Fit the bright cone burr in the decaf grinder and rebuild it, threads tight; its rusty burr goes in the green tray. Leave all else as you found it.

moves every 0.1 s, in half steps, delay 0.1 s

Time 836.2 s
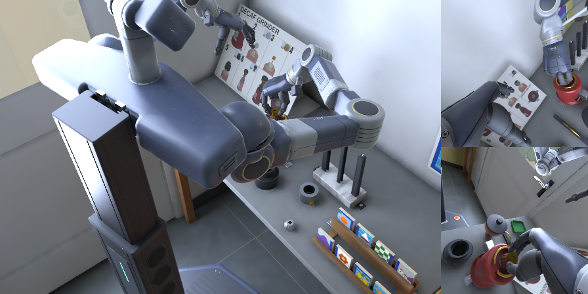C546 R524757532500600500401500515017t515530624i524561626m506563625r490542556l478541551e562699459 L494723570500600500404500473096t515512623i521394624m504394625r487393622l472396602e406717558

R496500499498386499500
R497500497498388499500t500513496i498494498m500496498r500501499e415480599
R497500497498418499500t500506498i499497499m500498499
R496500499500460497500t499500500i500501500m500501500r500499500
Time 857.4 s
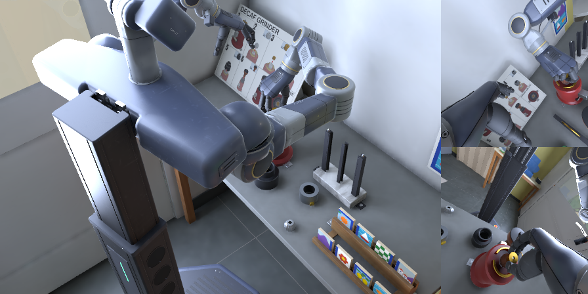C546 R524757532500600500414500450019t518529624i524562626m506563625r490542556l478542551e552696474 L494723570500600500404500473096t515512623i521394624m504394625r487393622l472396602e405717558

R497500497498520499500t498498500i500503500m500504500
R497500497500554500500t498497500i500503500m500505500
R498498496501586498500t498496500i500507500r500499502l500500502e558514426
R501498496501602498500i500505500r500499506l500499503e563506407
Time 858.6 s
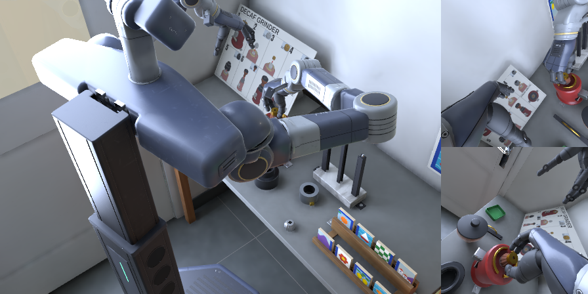C546 R523757532500600499454501589030t515524625i524569626m506569625r490540564l479540559e570680444 L494723570500600500404500473096t515512623i521394624m504394625r487393622l472396602e405717558

R495498496502554501500l500499501e493474512
R497500497502554501500e502524504
R500500497500558500500e505564504
R501498498500574500500e497588516 Le502498501
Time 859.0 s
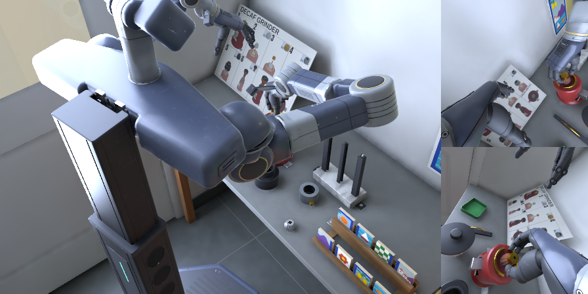C546 R523757531500600499498501600030t515524625i524569626m506569625r490540566l478539560e569682445 L494723570500600500404500473096t515512623i521394624m504394625r487393622l472396602e405716558

R502498501500592500500
R502498501501604498500
R498498499500608497500t500503500i500497500m500498501e453532590
R498498499498608499500t500506500i500494500m500496501
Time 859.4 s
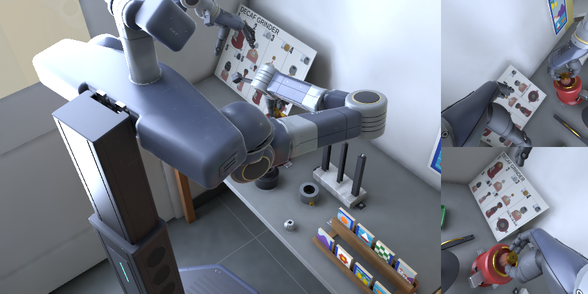C546 R523757532499600500558501582030t515524625i524569626m506569625r490540566l478539560e564694458 L494723570500600500404500473096t515512623i521394624m504394625r487393622l472396602e405716558

R498500499498606499500t500506500i500494500m500495500e439526585
R498502496498574499500t500505500i500494500m500494500
Rt500505500i500494500m500497500
R499500494498506499500t500502499i499498499m500498499
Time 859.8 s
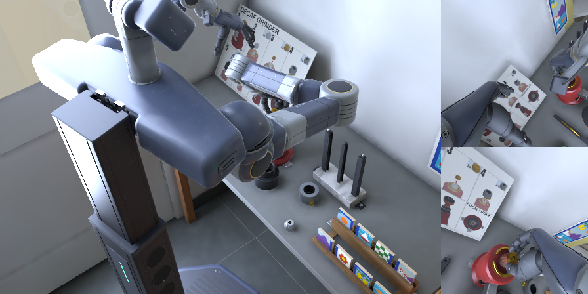C546 R523757532499600501595500532019t515529625i524563626m506565626r490540566l478539560e555698470 L494723570500600500404500473096t515512623i521394624m504394625r487393622l472396602e405716558

Rt501508497i499496498m500495497r500500499l501500499
R499500494500496500500t502513496i498494498m500492497r500500497l501500497
R499500494500462500500t502516495i498491497m499491496
R501498496499420502500r500500497l501500497e548476441
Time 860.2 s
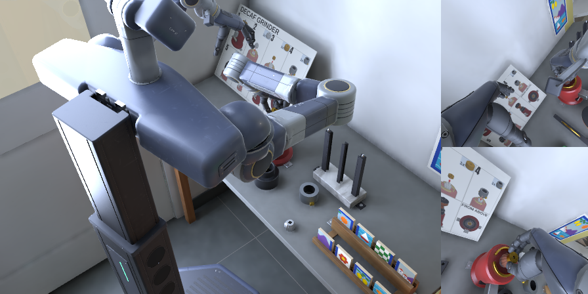C546 R523757532500600501593500536017t515531624i524562626m507565626r490540564l479539558e557697468 L494723570500600500404500473096t515512623i521394624m504394625r487393622l472396602e405716558

R501498496499396502500t500514496r500500497l501500497
R501498496500388500500e554474408
R501498496501394498500m500493498r500500497l500500498e544472414
R499500494500404500500e530458434
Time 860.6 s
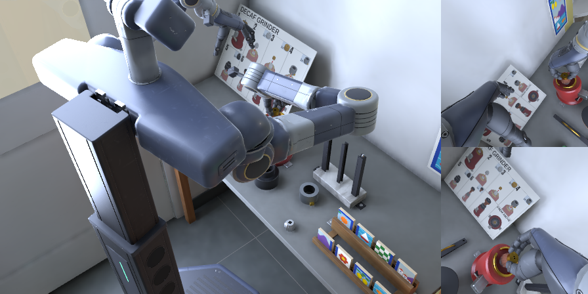C546 R523757532499600499543501590016t517531624i524561625m506564625r490540561l479539555e567691450 L494723570500600500404500473096t515512623i521394624m504394625r487393622l472396602e405716558

R500500497500412500500t498515496i499493498r500501497l500501498e518454453 Le503498503
R500500497502424501500
R501498498502434501500
R503500500502438501500m501492497r499501499l500501499
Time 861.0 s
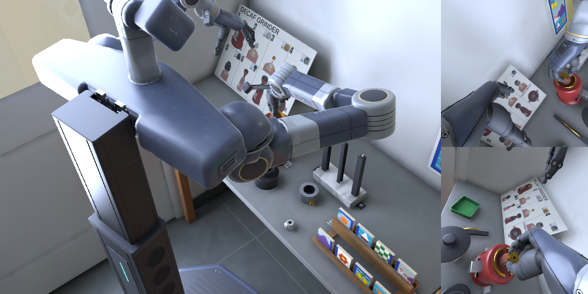C546 R523757531500600499477501597016t515532624i524561625m505564625r490541558l479540552e570684443 L494723570500600500404500473096t515512623i521394624m504394625r487393622l472396602e405716558

R503500500502438501500
R502500501500436500500e500538500
R500500500500434500500t499515495r500501499l500501499
R500500500500428500500e488552524
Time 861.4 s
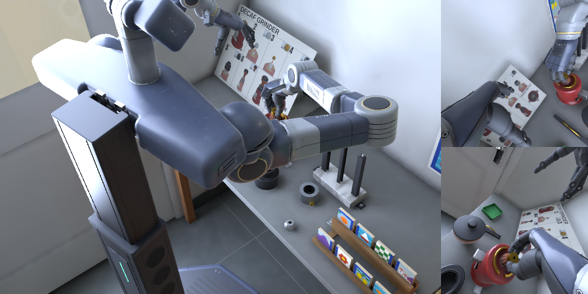C546 R523757531501600499440501580016t515531625i524561625m507564625r490541557l478541552e570691443 L494723570500600500404500473096t515512623i521394624m504394625r487393622l472396602e405716558

R500500500499416502500
R499500502499402502500e467532573
R499500502500394500500
R497500500500390500500e444500601
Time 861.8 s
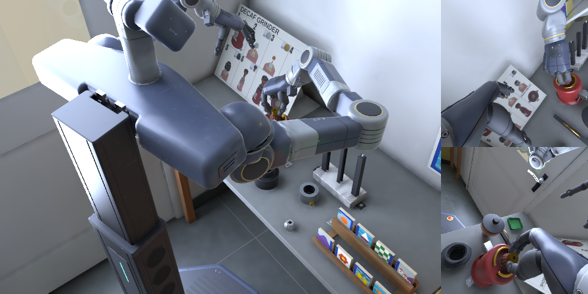C546 R524757531501600499404501527016t515531624i524561625m507564625r490542556l478542551e564698456 L494723570500600500404500473096t515512623i521394624m504394625r487393622l472396602e405716558

R497500500500388500500
R494500501499398502500t499511497i499496499m499495498r500501500e426486597
R494498501497436500500t500503499i500499499m500498499
R494498501498476499500t500499500i500501500m500501500r500499500
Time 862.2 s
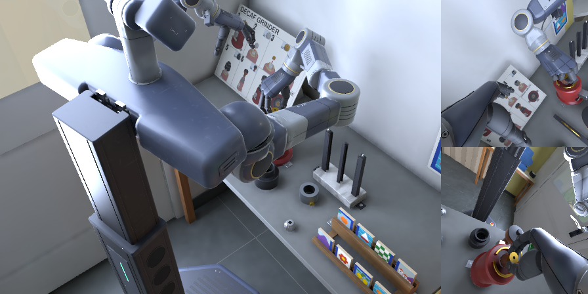C546 R524757532500600500413500452017t517530625i524561625m506564625r490543556l478542551e552696473 L494723570500600500404500473096t515512623i521394624m504394625r487393622l472396602e405716558

R494496498500506497500t498498500i500502500m501503500r500499500
R497494497500532500500t498497500i500503500m500504500
R498496496500566500500t498497500i500505500m500505500e544508448
R500498497500594500500t498497499i500506500r500498503l500499501
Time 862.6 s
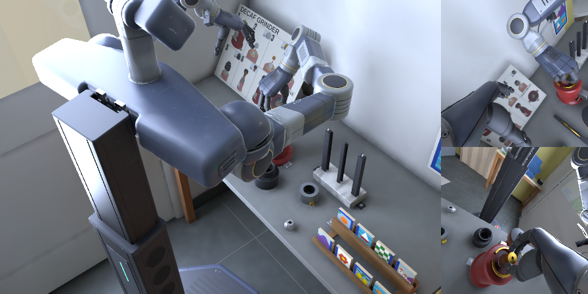C546 R523756532500600500406500465024t516526625i524564625m507567625r490542556l478542551e557697468 L494723570500600500404500473096t515512623i521394624m504394625r487393622l472396602e405716558

R501498496500606500500i499504500r500499506l501498505e560506407
R501498496500608500500l500499504
R501498496500608500500r500500503l500499502e542482413
R500498497502602501500r500500502l501498503e531456433
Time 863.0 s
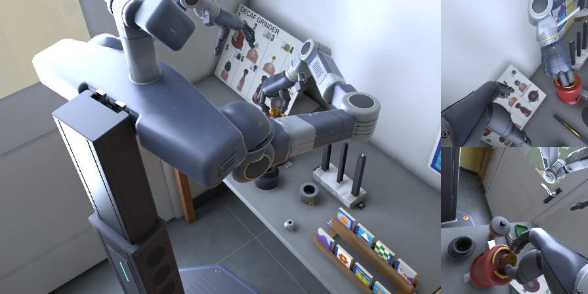C546 R523756532500600499409501541031t515524624i524569625m507570625r490540562l478540555e568696449 L494723570500600500404500473096t515512623i521394624m504394625r487393622l472396602e405716558

R500498497503584500500t500501500r500500502
R500498497501568498500r500500502e506434487
R498498499500560500500r500500502l500500501
R497500497500558500500r500500502
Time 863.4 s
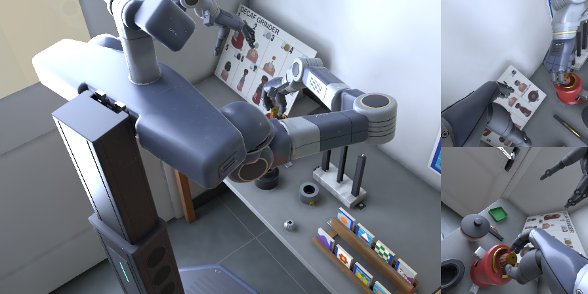C546 R523756532501600499448501586030t515524624i523569625m507570625r490540564l479538558e570681443 L494723570500600500404500473096t515512623i521394624m504394625r487393622l472396602e405716558

R498500496500556500500l500501501e486444520
R498498496502554501500e495488509
R497498497502554501500l500501501e504536501
R498500499500562500500e506578505
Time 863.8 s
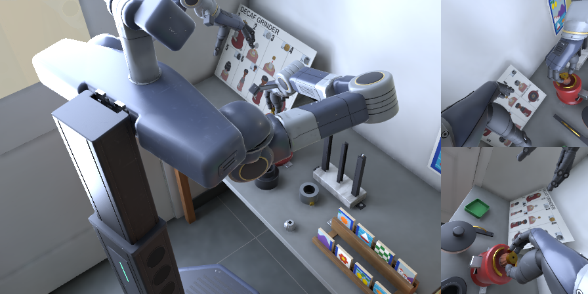C546 R523756531500600499486501599030t515525624i523569625m507570625r490540566l479539559e569678445 L494723570500600500404500473096t515512623i521394624m504394625r487393622l472396602e405716558

R501498498500582500500e496582527 Le503500500
R500498500501598498500
R500498500501606498500e463534581
R500498500500608500500t500504500i500496500m500495500
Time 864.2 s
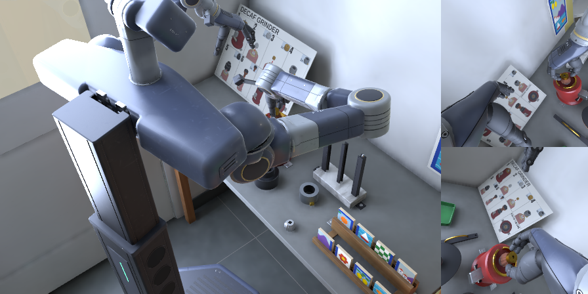C546 R523756531499600500547501588030t515525624i523569625m507570625r490540566l479539559e565691456 L494723570500600500404500473096t515512623i521394624m504394625r487393622l472396602e405716558

R498500499498610499500e437530593
R498502496498596499500i500496500m500495500
R498500496498554499500t500503500i500495500m500495500
R499500494498518499500m499500500
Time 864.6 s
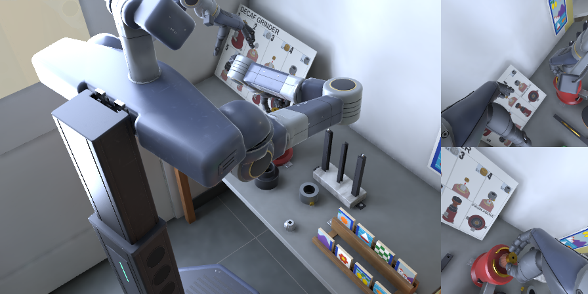C546 R523756532499600501594500534022t515528624i524565625m507566626r490540566l479539559e555696470 L494723570500600500404500473096t515512623i521394624m504394625r487393622l472396602e405716558

Rt500503501i501500500
R498500496t500502499i500498499m500496498
R500500497498486499500t501507498i499495498m500494498r500500498l500500498
R500500497500444500500t500505498r500500497e533480462
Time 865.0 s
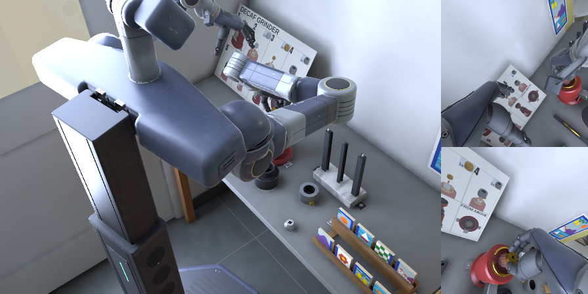C546 R523756532500600500595500533019t515530624i524564625m506565625r490540566l479539559e555696470 L494723570500600500404500473096t515512623i521394624m504394625r487393622l472396602e405716558

R500498497499406502500t500506499r500500497l501500497
R498498496499390502500t501508498i499495499m500495499r500500497e558472413
R498498496500392500500t501510498r500500497l501501498e552468411
R498500496502400501500t501511497i499494499m500494498r500500497l500500498
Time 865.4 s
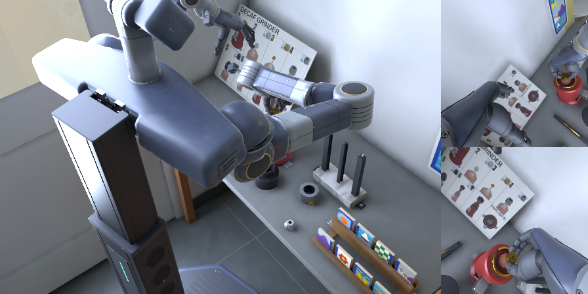C546 R523756532500600499553501585018t515530624i524563625m506564625r490540562l479539556e566690453 L494723570500600500404500473096t515512623i521394624m504394625r487393622l472396602e405717558

R497500497500408503500t500512496i499493498m500493497r500500497l500500498e523462439
R497500497500418503500t500513496i499492498l500500498 L498498499
R498500496502432501500t501513496r500501497l500501498
R500500497502440501500l500501498
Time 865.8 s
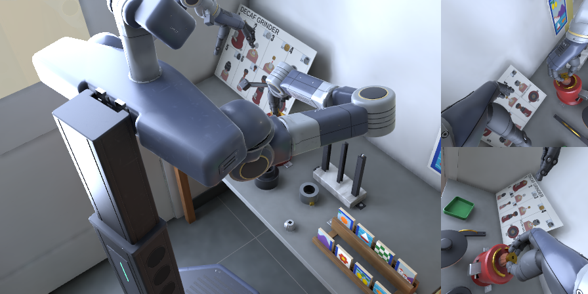C546 R523756532500600499490501600017t514531624i524562625m506563625r490540559l479540553e570683443 L494723570500600500404500473096t515512623i521394624m504394625r487393622l472396602e405716558

R500500500500440500500
R500500500500438500500r499501499l500501499e501534498
R498500499500436500500e498544506
R498500499500434500500
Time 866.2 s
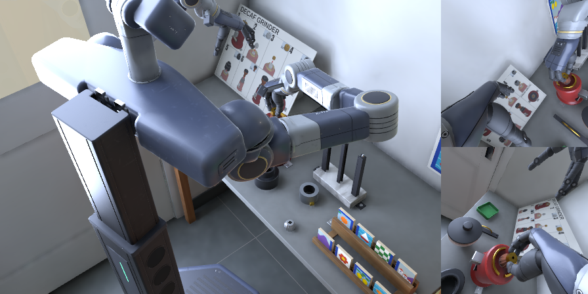C546 R523756532500600499448501585017t515530624i524562625m506563625r490541557l478541552e570688443 L494724570500600500404500473096t515512623i521394624m504394625r487393622l472396602e405716558

R498500499500422500500r500502499
R497500497500406500500e475546557
R497500497500394500500
R498500499500390500500e452506595
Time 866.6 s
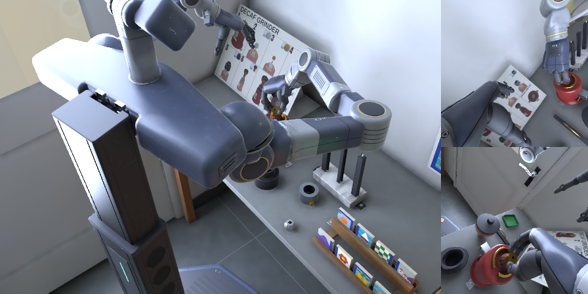C546 R523756532500600499408501539017t515530624i524562625m506563625r490543556l478542551e566698453 L494723570500600500404500473096t515512623i521394624m504394625r487393622l472396602e405716558

R497500497500388500500
R497500497498388499500e425488609
R497496497498412499500
R497492497498456499500
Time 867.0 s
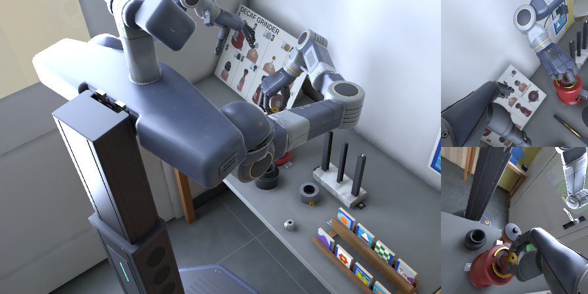C546 R523756532500600500408500460017t515530624i524561625m506562625r490543556l478542551e553696472 L494723570500600500404500473096t515512623i521394624m504394625r487393622l472396602e405716558

R497490497
R497490497
R498492496
hold
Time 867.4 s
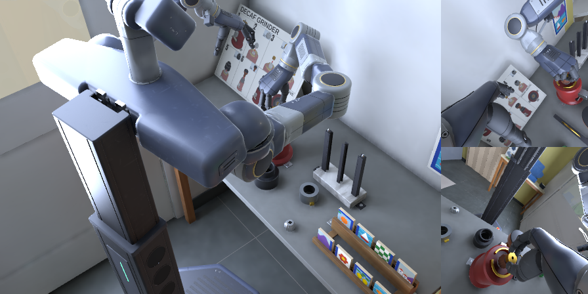C546 R523755532500600500413500450017t515530624i524562625m506562625r490543556l478542551e552695474 L494723570500600500404500473096t515512623i521394624m504394625r487393622l472396602e405716558

Rt501515496m500495499
hold
hold
R501482493501510498500t501513496i498494498m500495498
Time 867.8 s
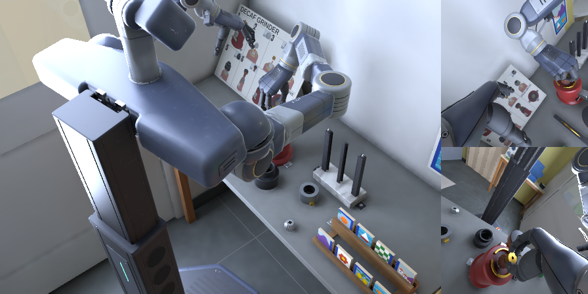C546 R523755532500600500413500451017t515530624i524562625m506563626r490543556l478542551e552695474 L494723570500600500404500473096t515512623i521394624m504394625r487393622l472396602e405716558

R503468487501526498500
R512474476500548497500t501511497i499495498m500496498e548488444
R520490465498568499500e561498415
R526504459500578500500e561514395
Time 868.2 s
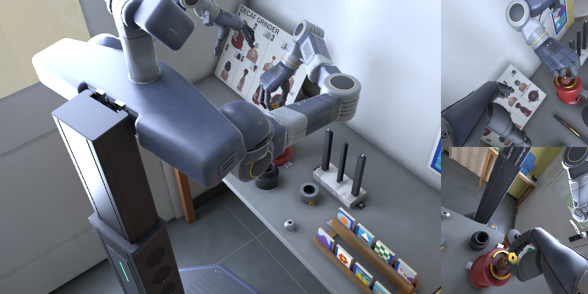C546 R525750529501600500403501475017t515530624i524562625m506563626r490543556l478542551e562693462 L494724570500600500404500473096t515512623i521394624m504394625r487393622l472396602e405716558

R527512457502580501500e553516386
R524520458502580501500t501510497e542512387
R521526458500578500500e531508389
R520534459500578500500e519508400
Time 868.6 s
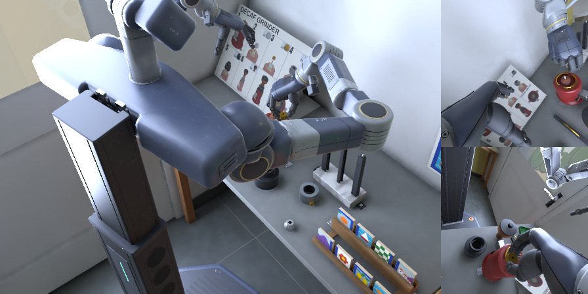C546 R530754520500600499406501534017t515530624i524562625m506563625r490543556l478542551e571696437 L494724570500600500404500473096t515512623i521394624m504394625r487393622l472396602e405716558

R520542462500578500500e513498405
R520554465500578500500e507492418
R521560468500578500500e503484438
R514564473502568501500e501484467
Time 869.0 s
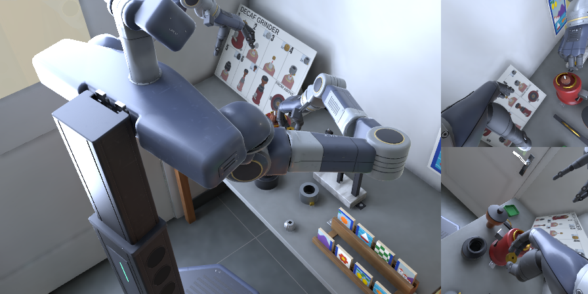C546 R535764512500600499441501580017t515530624i524562625m506563625r490543556l478542551e573694420 L494723570500600500404500473096t515512623i521394624m504394625r487393622l472396602e405716558

R510566478503558500500e500496484
R508572481501554498500e496532486
R505586484500550500500e482592475
R507598488502542501500e465626467
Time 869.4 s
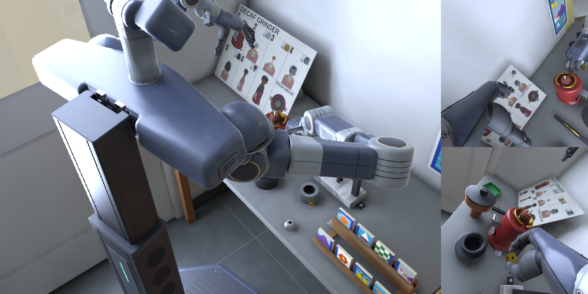C546 R537783507499600499485501599017t515530624i524562625m506563625r490543556l478542551e571702415 L494723570500600500404500473096t515512623i521394624m504394625r487393622l472396602e405716558

R506596492501526498500e464606478
R502582494500512497500
R501560498
R500536500500502500500t501506498i499497499m500497499
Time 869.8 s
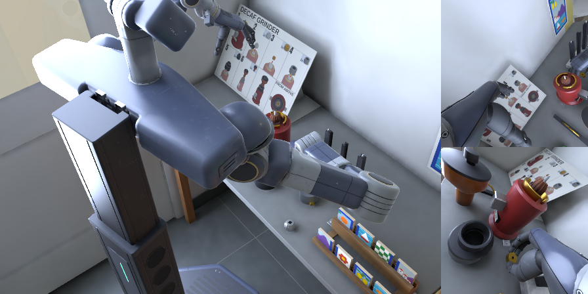C546 R538799506499600499497501600017t515530624i524562625m506563625r490543556l478542551e565720412 L494723570500600500404500473096t515512623i521394624m504394625r487393622l472396602e405716558

Rt500502500i500499500m500499500
Rt500499500i500501500m500501500
Rt500498500i500503500m500503500
Rt500497500i500504500m500504500
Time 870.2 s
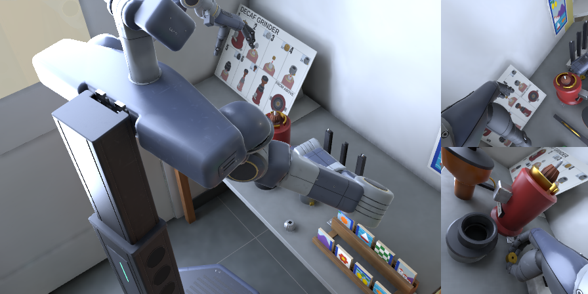C546 R538802506499600500498500600020t515528624i524563625m506564626r490543556l478542551e564721412 L494723570500600500404500473096t515512623i521394624m504394625r487393622l472396602e405716558

Rt500495500i500505500m500506500r500499501l500500501
Rt500496500i500504500r500498504
Ri500503500r500499503l501498505
R498492499t500498500i500503500m500502500r500499506l500499504
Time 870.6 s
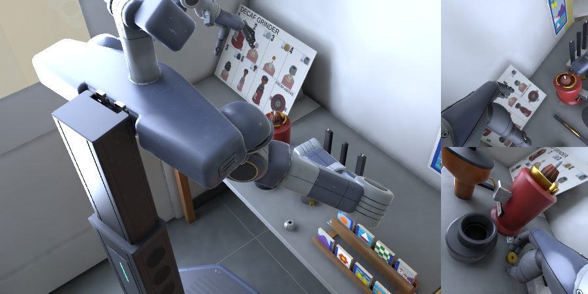C546 R538802506499600499498501600031t515524624i524569625m506570626r490541559l478541553e564721412 L494723570500600500404500473096t515512623i521394624m504394625r487393622l472396602e405716558

R498474499m500501500l500499502
R498450499r500500504l500500502
R497426500r500500502
R495408503r500500502
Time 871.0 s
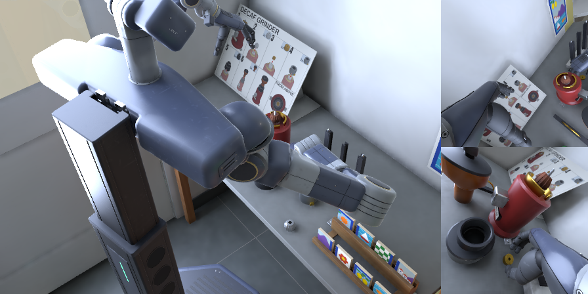C546 R538792507499600500498500600034t515523624i524571625m506571626r490541564l478540557e566716411 L494723570500600500404500473096t515512623i521394624m504394625r487393622l472396602e405716558

R494400508l500500502e524440512
R489400514e522440520
R482404522r500499501e519444531
R479406529e515448538
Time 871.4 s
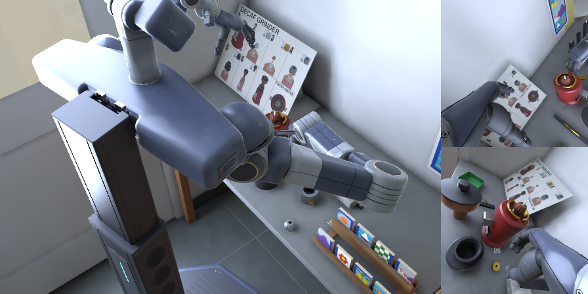C546 R537773509499600500498500600034t515522624i524571625m506571626r490541565l478540559e571703414 L494723570500600500404500473096t515512623i521394624m504394625r487393622l472396602e405716558

R474412538l501499501e511454553
R468422549e506460569
R460436563
R457454568
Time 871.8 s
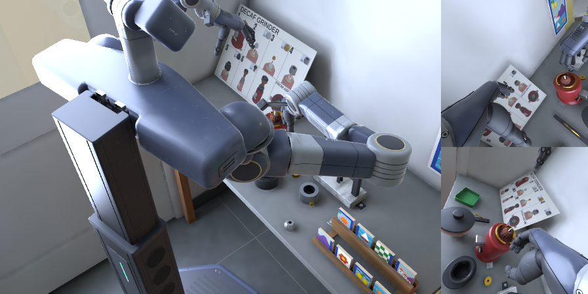C546 R531755519499600499498501600034t515522624i524571625m506571626r490540566l479539560e573695428 L494723570500600500404500473096t515512623i521394624m504394625r487393622l472396602e405716558

R458486564
R468514549
R483540525e489522532
R496550505e493522512
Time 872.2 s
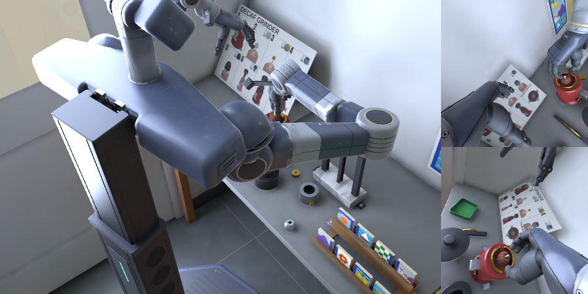C546 R523754532499600499497501600034t515522624i524571625m506571626r490540566l479539560e570697442 L494724570500600500404500473096t515512623i521394624m504394625r487393622l472396602e405716558

R500542497
R501528496t500504500i500496500m500494499
R500516497
Rt500504500i500496500m500498500
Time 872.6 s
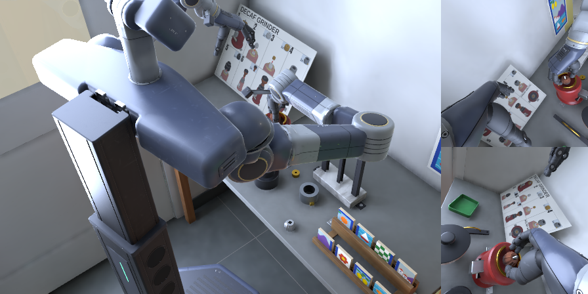C546 R523763532499600499498501600029t515524624i524568625m506568625r490540566l479539560e569701441 L494723570500600500404500473096t515512623i521394624m504394625r487393622l472396602e405716558

Rt500499500i500495500m500501500
hold
Rt501503500i499500500m500498500
Rt501509498i499499499m500495499r500501498l500500498
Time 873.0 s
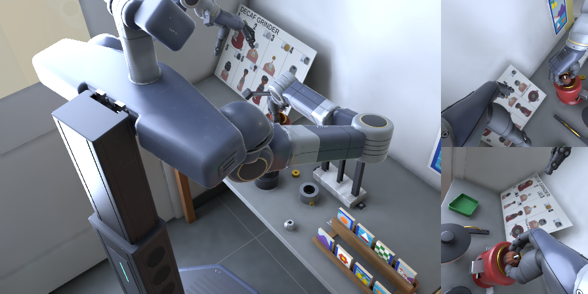C546 R523763532499600499498500600030t515523624i524566626m506569625r490540566l479539560e569701441 L494723570500600500404500473096t515512623i521394624m504394625r487393622l472396602e405716558

Rt501507499m500497499r500500497
Rt501507499m500497499r500500497l501500497
R500490497t500508499i499497500m500496499r500500497
R498474499r500500497l501501497
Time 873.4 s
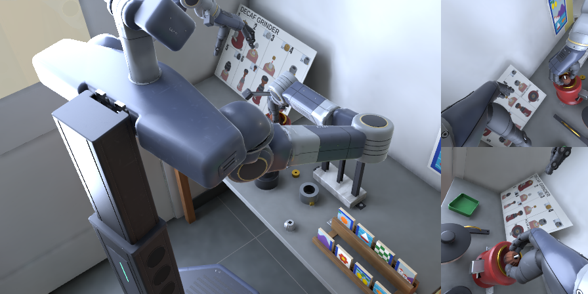C546 R523763532499600499498501600028t515525624i524567625m506568625r490540563l479539557e569700441 L494723570500600500404500473096t515512623i521394624m504394625r487393622l472396602e405716558

R498462499i499496499r500500497
R498458499m500495498r500500497l500500498
R498458499t501509498i500495499r500500497l500500498
R494458501t501510498i500495499m500494498l500500498e501474508
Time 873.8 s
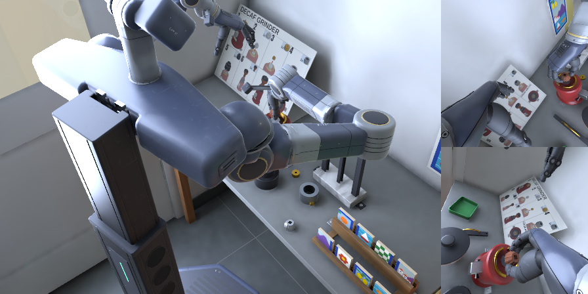C546 R523755532499600500498500600028t515525625i523567625m506568625r490540560l479540554e570696441 L494723570500600500404500473096t515512623i521394624m504394625r487393622l472396602e405716558

R470474515500498500500t501511497r500501498l500501498e493482531
R438492535500494500500e478496565
R417512549500492500500l500501499e465510585
R410526554501492498500r499501499l500501499e454520589
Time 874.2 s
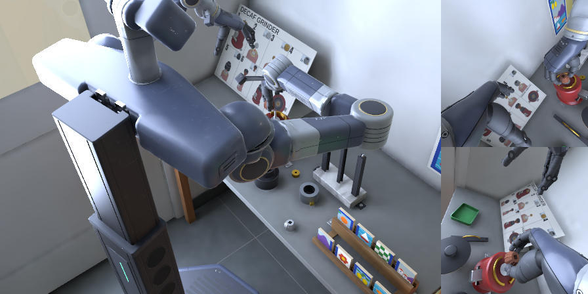C546 R514752537499600499495501600027t515525624i524567625m507568625r491541557l479541552e566695453 L494723570500600500404500473096t515512623i521394624m504394625r487393622l472396602e405716558

R409536552501494498500e445526587
R410540548500494500500e440528580
R413544548502492501500r500502499e439524572
R414546549503492500500
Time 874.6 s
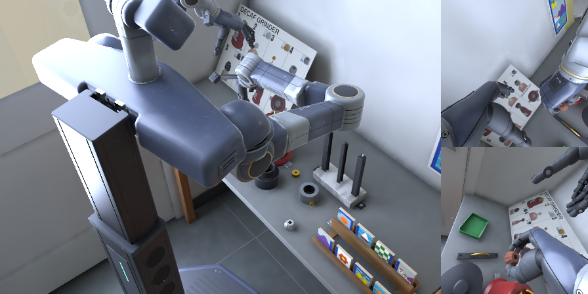C546 R492761550500600499488501599027t515525624i524567625m507568625r490542556l478541551e553700471 L494723570500600500404500473096t515512623i521394624m504394625r487393622l472396602e405716558

R414548549503494500500
R415550547502494501500e422528555
R418554547502494501500e419524550
R419558545503494500500
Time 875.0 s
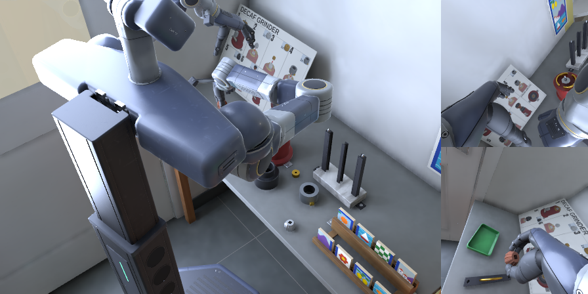C546 R474773562500600499484501599027t515525624i524567625m507568625r490543556l478541551e536706484 L494723570500600500404500473096t515512623i521394624m504394625r487393622l472396602e405716558

R425564542503494500500
R432568540502494501500
R452562528
R477552512
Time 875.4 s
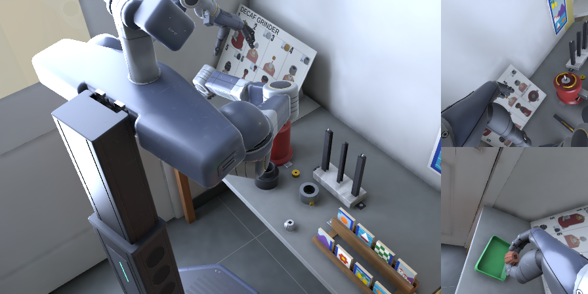C546 R459787570500600498480501598027t515525624i524567625m507568625r490543556l478541551e517713490 L494723570500600500404500473096t515512623i521394624m504394625r487393622l472396602e405716558

R495530503503500500500e476510501
R501510498
R501498498
hold
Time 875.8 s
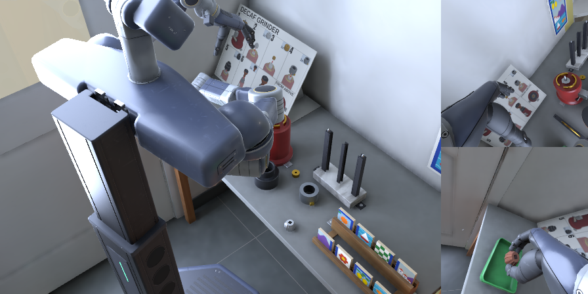C546 R459791571500600499480501598027t515525624i524567625m507568625r490543556l478541551e514714490 L494723570500600500404500473096t515512623i521394624m504394625r487393622l472396602e405716558

hold
R500508497
R500522497
R501534496
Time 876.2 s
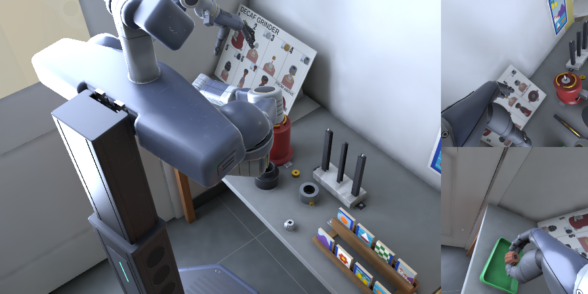C546 R458795571500600499480500598027t515525624i524567625m507568625r490543556l478541551e513716489 L494723570500600500404500473096t515512623i521394624m504394625r487393622l472396602e405716558

R501538496
R500532497
R500524497t500509498
R500510497t500504499i500498499m500498499
